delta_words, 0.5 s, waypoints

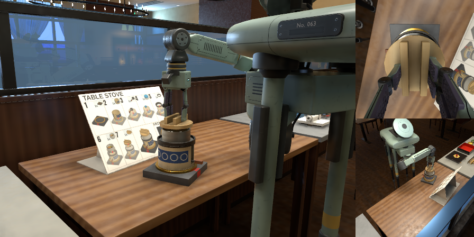R -4 189 956, 0 100 0, -90 0 43, 43. Base. Camera 396, 0 21 98, 100 0 0

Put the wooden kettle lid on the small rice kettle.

R down 10 tipaway 0 close 11 B500500500
